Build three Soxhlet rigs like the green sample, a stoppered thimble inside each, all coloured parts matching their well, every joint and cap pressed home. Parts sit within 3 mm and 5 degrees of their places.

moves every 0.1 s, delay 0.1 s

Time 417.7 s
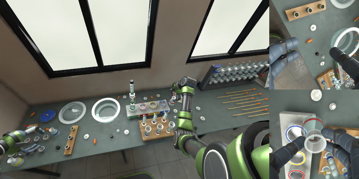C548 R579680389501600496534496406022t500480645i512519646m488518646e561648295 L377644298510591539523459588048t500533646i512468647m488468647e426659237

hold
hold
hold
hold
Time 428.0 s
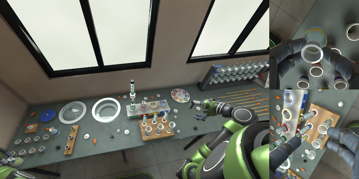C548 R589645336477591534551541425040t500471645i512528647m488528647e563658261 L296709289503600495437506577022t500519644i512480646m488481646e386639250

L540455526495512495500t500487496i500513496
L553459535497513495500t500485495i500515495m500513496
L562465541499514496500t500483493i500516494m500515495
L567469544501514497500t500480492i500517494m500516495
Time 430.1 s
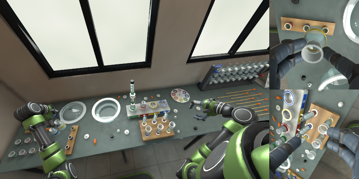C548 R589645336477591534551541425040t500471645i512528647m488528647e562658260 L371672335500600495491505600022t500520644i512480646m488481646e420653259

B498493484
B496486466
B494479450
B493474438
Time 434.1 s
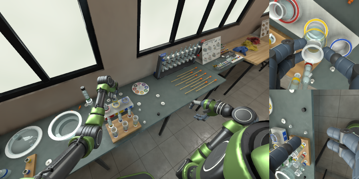C548 R589646335477591534551541425040t500471645i512528647m488528647e562658260 L458683395497600496550505587022t500520645i512480646m488481646e445633296

hold
hold
hold
hold
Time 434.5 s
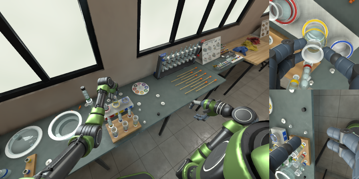C548 R589646335477591534551541425040t500471645i512528647m488528647e562658260 L458685396498600496549505587022t500520645i512480646m488481646e445633296

hold
L497499499
hold
L497499499
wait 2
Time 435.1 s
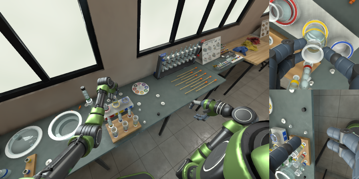C548 R589646335477591534551541425040t500471645i512528647m488528647e562658260 L457686396498600496549505587022t500520645i512480646m488481646e445633296

L499499498
hold
L499502498
L500509498499500500500
L501517498498500500500
L501522498
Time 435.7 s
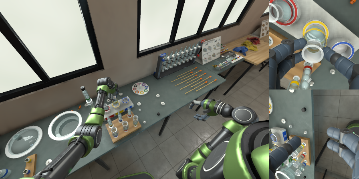C548 R589645335477591534551541425040t500471645i512528647m488528647e562658260 L457687396497600496549505587022t500520645i512480646m488481646e445633296

L501523499
L500522499
L500519499
L499513499
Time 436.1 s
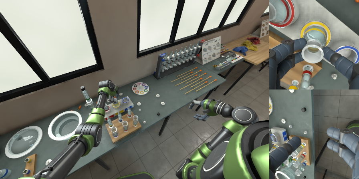C548 R589646335477591534551541425040t500471645i512528647m488528647e562658260 L457695396497600494549506587022t500520645i512480646m488481646e445632297

hold
hold
L499500498
hold
Lt500483494i500516495m500515495
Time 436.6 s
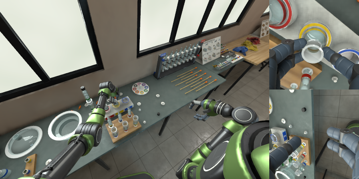C548 R589646335477591534551541425040t500471645i512528647m488528647e562658260 L457697396497600494549506587022t500520645i512480646m488481646e445632297

Lt500492498i500507498m500507498
Lt500501500i500499500m500499500
L500498499t500502500i500498500m500498500
Lt500502500i500497500m500497500
Lt500503500i500497500m500497500
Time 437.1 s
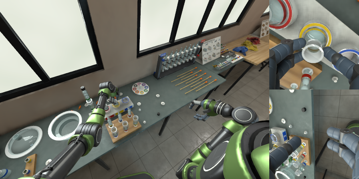C548 R589646335477591534551541425040t500471645i512528647m488528647e562658260 L457697396497600494549506587026t500522645i512479647m488480647e445632297

Lt500507500i500494500m500493500
Lt500506500
hold
hold
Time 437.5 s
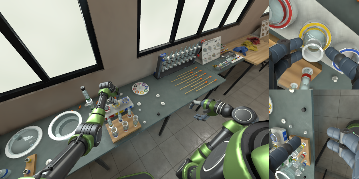C548 R589646335477591534551541425040t500471645i512528647m488528647e562658260 L458697396497600494549506587037t500528645i512473647m488474647e445632297

Lm500499500
hold
L499498498
L499491498
L499482498
L498469500499502501500
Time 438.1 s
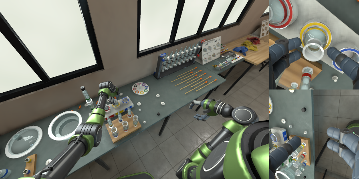C548 R589646335477591534551541425040t500471645i512528647m488528647e562658260 L458696396497600494549506587040t500529645i512472647m488472647e445632297

L496457501496505502500
L485447504494510504500
L470443507491515507500
L453446509490518509500
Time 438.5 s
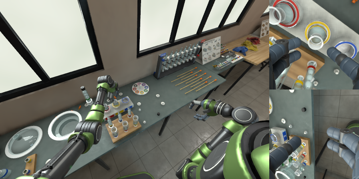C548 R589646335477591534551541425040t500471645i512528647m488528647e562658260 L455683397494599491555511583040t500529645i512472647m488472647e445630299

L438453509490519510500
L428462505491517509500
L421470499492515508500
L419478491491510505500
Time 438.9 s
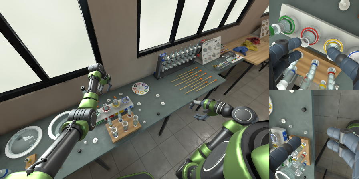C548 R589646335477591534551541425040t500471645i512528647m488528647e562658260 L436669399481597483568525569040t500529645i512472647m488472647e439618309

L418484482491505501500
L420489473490498498500
L421494465490493496500
L424498458489488495500
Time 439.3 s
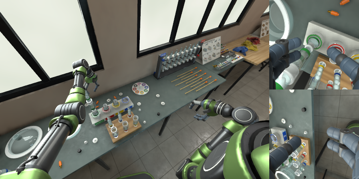C548 R589645335477591534551541425040t500471645i512528647m488528647e562658260 L411664394479594475571533563040t500529645i512472647m488472647e428610312

L427501453489485495500
L430502449489482495500
L432504446490481496500
L434505444491479497500
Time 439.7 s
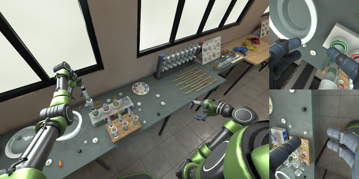C548 R589645335477591534551541425040t500471645i512528647m488528647e562658260 L388664380489591461562537570040t500529645i512472647m488472647e414610309

L435505442492479497500
L436506441492478498500
L437506440493477498500
L438507439494476499500
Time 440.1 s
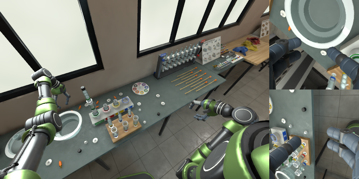C548 R589645335477591534551541425040t500471645i512528647m488528647e562658260 L367666363503588452546542579040t500529645i512472647m488472647e402614301

L439507438496476500500
L440508437497475501500
L441507437498475501500
L442508436499474502500
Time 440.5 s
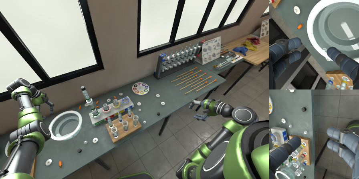C548 R589645335477591534551541425040t500471645i512528647m488528647e562658260 L348668344516585451523545586040t500529645i512472647m488472647e392618292

L442508435500474504500
L443508435501474505500
L443508435502474506500
L444509434503474507500
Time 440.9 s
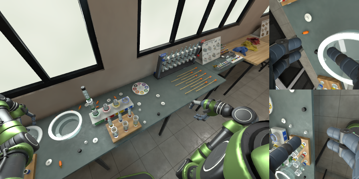C548 R589645335477591534551541425040t500471645i512528647m488528647e562658260 L329671324527586457496545589040t500529645i512472647m488472647e383621280

L445510434503473509500
L446512433504473511500
L447513433505473512500
L447515434506473514500
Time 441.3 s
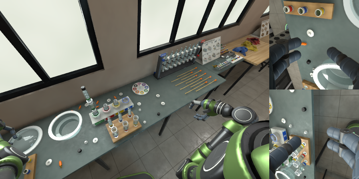C548 R589645335477591534551541425040t500471645i512528647m488528647e563658260 L311675304530590469466540585040t500529645i512472647m488472647e377624267

L449518434507473515500
L451525436508473517500
L454531438508473518500
L463541447508475519500
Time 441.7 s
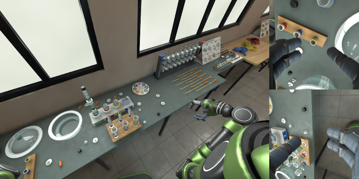C548 R589645336477591534551541425040t500471645i512528647m488528647e563658261 L294682285522596485437526573040t500529645i512472647m488472647e375628255

L473547459507479518500
L485547474505485514500
L493540487503491510500
L499527495
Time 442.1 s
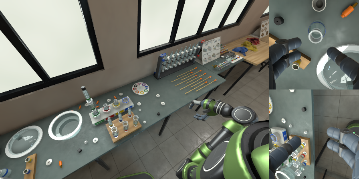C548 R589645336477591534551541425040t500471645i512528647m488528647e563658261 L285696273507600496419509558040t500529645i512472647m488472647e379634246

L500514499
hold
hold
hold
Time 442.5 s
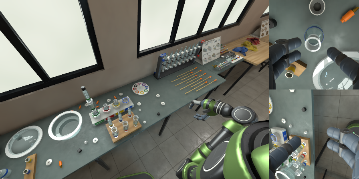C548 R589645336477591534551541425040t500471645i512528647m488528647e563658261 L284702272504600497418505556040t500529645i512472647m488472647e381636245

L502499499
hold
L502502500501500500500t500499500i500501500m500501500
L503511501
L503521501
L503528501
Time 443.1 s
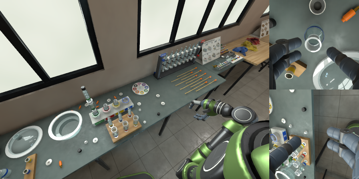C548 R589645336477591534551541425040t500471645i512528647m488528647e563658261 L285703272504600497418505556039t500529645i512472647m488472647e381636245

L502527501
L502518500
hold
hold
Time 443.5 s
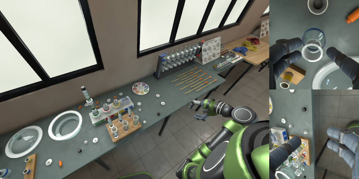C548 R589645336477591534551541425040t500471645i512528647m488528647e563658261 L285711273504600497418505556039t500528645i512473647m488473647e380635245

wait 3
L501499500
L502499500
hold
hold
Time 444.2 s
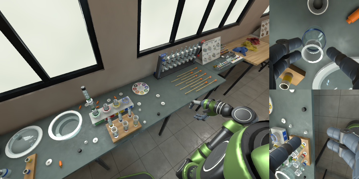C548 R589645336477591534551541425040t500471645i512528647m488528647e563658261 L285712273504600497418505556039t500528645i512473647m488473647e380635245

hold
Lt500496500i500505500m500505500
hold
Lt500496500i500505500m500505500
Lt500496500i500505500m500505500
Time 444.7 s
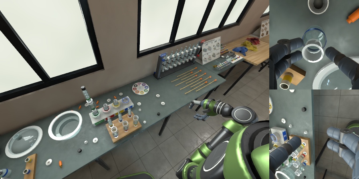C548 R589645336477591534551541425040t500471645i512528647m488528647e563658261 L286712273504600497418505556033t500526645i512476647m488476647e380635245

Lt500496500i500505500m500505500
Lt500496500i500505500m500505500
Lt500501500i500501500m500505500
Lt500495499i500504499m500504499
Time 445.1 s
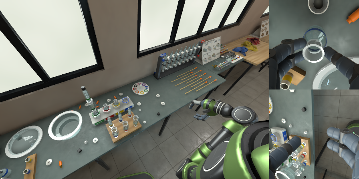C548 R589645336477591534551541425040t500471645i512528647m488528647e563658261 L286712273504600497418505556025t500522646i512480647m488481647e380635245

Lt500487495i500510496m500509496
Lt500481493i500514495m500512495
L501495500t500485494i500512496m500510496
L502484500500501499500t500486495m500511496
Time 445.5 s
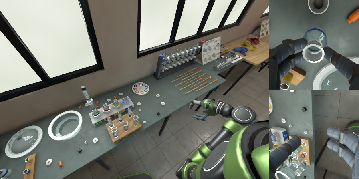C548 R589645336477591534551541425040t500471645i512528647m488528647e563658261 L286712273504600497418505556022t500521645i512481646m488482646e380635245

L505471503500503498500
L515459512500506496500
L527454523500510495500
L543456536499513495500t500485495i500513496m500512496
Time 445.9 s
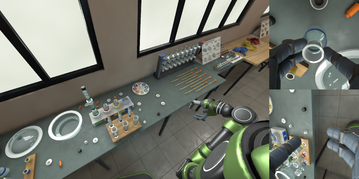C548 R589645336477591534551541425040t500471645i512528647m488528647e563658261 L288703275506600497420507559022t500520644i512481646m488482646e381636245

L554461544499516495500t500483494i500515495m500514495
L563467549499517496500t500481492i500517494m500516494
L566471551499518496500
L569473551500518497500
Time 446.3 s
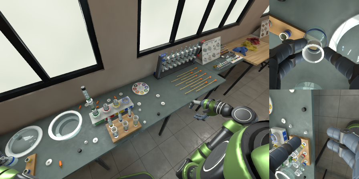C548 R589645336477591534551541425040t500471645i512528647m488528647e563658261 L304691288510599494431511572021t500520644i512481646m488482646e390642249

L569475551500518498500
L571476550501518499500
L571476549501518500500
L571476549502518501500
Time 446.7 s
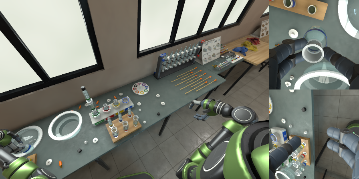C548 R589645336477591534551541425040t500471645i512528647m488528647e562658261 L326684304510599492447512584021t500520644i512481646m488482646e401648252

L570476547503518502500
L568477545504517502500
L563479540504516503500
L552482532503513503500
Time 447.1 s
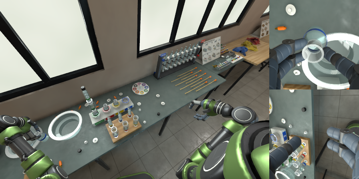C548 R589645336477591534551541425040t500471645i512528647m488528647e562658260 L347676319506600493464508593021t500520644i512481646m488482646e411652255

L538486523503510503500
L523491513
hold
hold
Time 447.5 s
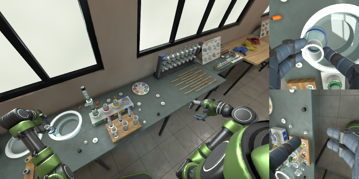C548 R589645336477591534551541425040t500471645i512528647m488528647e562658260 L359672326502600496474505596021t500520644i512481646m488482646e417653256

hold
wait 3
L499500499
hold
hold
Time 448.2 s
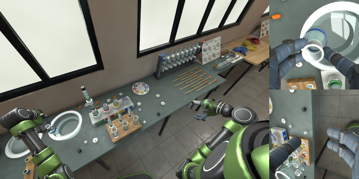C548 R589645336477591534551541425040t500471645i512528647m488528647e562658260 L360672326502600496474505596021t500520644i512481646m488482646e417653256

hold
hold
B502495500
B506484500
B512468501
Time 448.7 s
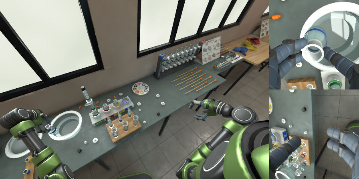C548 R589645336477591534551541425040t500471645i512528647m488528647e563658261 L360673326502600496474504596021t500520644i512481646m488482646e418653256

B517455501
B521447501
B521444501
B520447501
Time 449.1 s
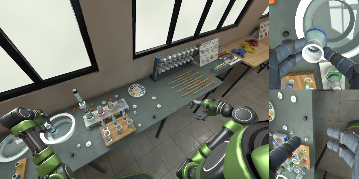C548 R590645336477591534551541425040t500471645i512528647m488528647e564658261 L361672327502600496474504596021t500520644i512481646m488482646e419653257

L497500497500500500500 B517455501
B513468501
B506483501
hold
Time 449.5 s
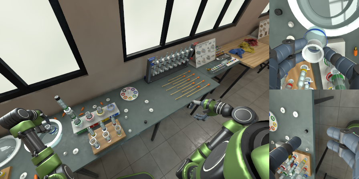C548 R588646335476591534551541425040t500471645i512528647m488528647e560658259 L358672326501600496474505596021t500520644i512481646m488482646e415653254

hold
hold
hold
hold
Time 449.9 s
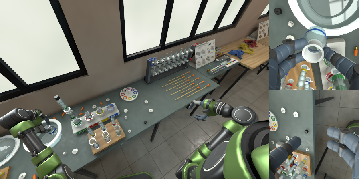C548 R589645336477591534552541425040t500471645i512528647m488528647e563658261 L360673326502600496474504596021t500520644i512481646m488482646e418653256

hold
hold
hold
hold
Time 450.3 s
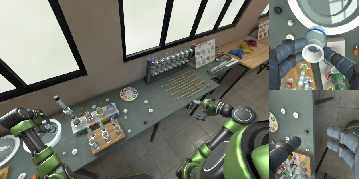C548 R589646336477591534551541425040t500471645i512528647m488528647e562658260 L359672326502600496474505596021t500520644i512481646m488482646e417653255

hold
hold
hold
L502499499501500501500
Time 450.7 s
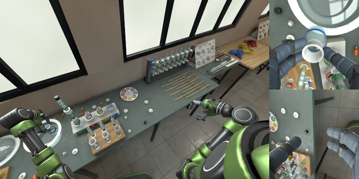C548 R589645336477591534551541425040t500471645i512528647m488528647e562658261 L360672326502600496474505596021t500520644i512481646m488482646e418653256

L511498496504502503500
L523497493509505506500
L543495490513510508500t500482493i500518493
L561494490515514509500
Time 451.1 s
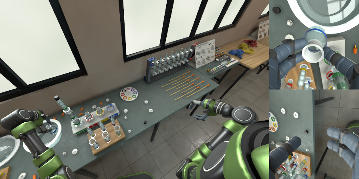C548 R589645335477591534551541425040t500471645i512528647m488528647e562658260 L362672326499600499475501597021t500520644i512481646m488482646e420655253

L574493496514517508500
L579494506511519506500
L577495521506520503500
L572497535502520501500
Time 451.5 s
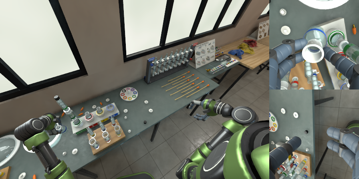C548 R589645336477591534551541425040t500471645i512528647m488528647e562658261 L382670325491598515492484598021t500520644i512481646m488482646e435659239

L567498547499520500500
L563499554498518499500
L560499558497517498500
L557499560496515496500
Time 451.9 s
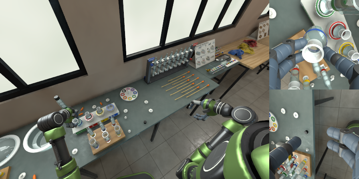C548 R589646336477591534551541425040t500471645i512528647m488528647e562658261 L404670337493598517514484598021t500520644i512481646m488482646e437659241

L554500563495514495500
L552500565494512495500
L551502567494511496500
L549505567493510497500
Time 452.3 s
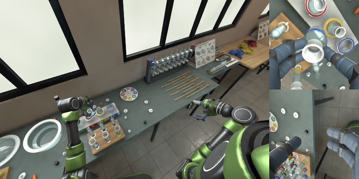C548 R589645336477591534551541425040t500471645i512528647m488528647e562658261 L422670357500599512529488595021t500520644i512481646m488482646e435656258

L547511567492509499500
L544517564492508501500
L536525554492506503500
L527531540493504503500
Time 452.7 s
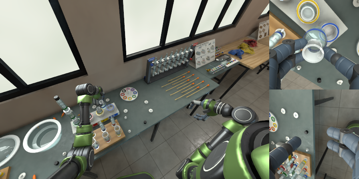C548 R589645335477591534551541425040t500471645i512528647m488528647e562658260 L438673377502600503538496592021t500520644i512481646m488482646e437647278

L516532524494503503500
L507529511
L501519503
L499510500
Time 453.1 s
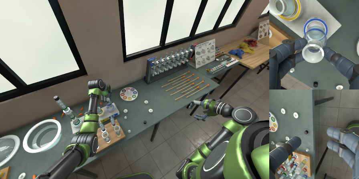C548 R589646335477591534551541425040t500471645i512528647m488528647e562658260 L445683388498600495542505591021t500520644i512481646m488482646e440640288

hold
hold
hold
hold
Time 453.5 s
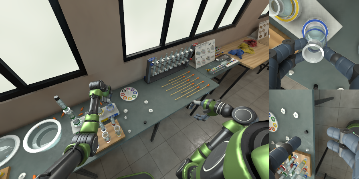C548 R589645335477591534551541425040t500471645i512528647m488528647e562658260 L445686388498600496542505590021t500520644i512481646m488482646e440640289

L499507499499499502500
L499514498
L499521498499500503500
L499522498t500482494m500517493
